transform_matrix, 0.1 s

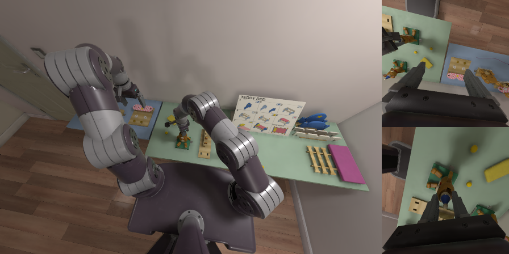R 410 123 146, 0 0 -100, 84 55 0, 33. L 419 376 383, 0 0 -100, 0 100 0, 94. Base. Camera 9 12 913, 50 7 -86, 14 -99 0
right matrix: -0.547 0.837 0.003 0.410 0.837 0.547 0.004 0.123 0.002 0.005 -1.000 0.146; gripper: 0.033
left matrix: -1.000 0.000 -0.002 0.419 0.000 1.000 -0.002 0.376 0.002 -0.002 -1.000 0.383; gripper: 0.094
base: 0.000 0.000 0.000

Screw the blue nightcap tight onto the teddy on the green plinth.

right matrix: -0.891 0.454 0.003 0.410 0.454 0.891 0.005 0.123 -0.001 0.006 -1.000 0.147
left matrix: -1.000 0.000 -0.003 0.419 0.000 1.000 -0.002 0.376 0.003 -0.002 -1.000 0.383
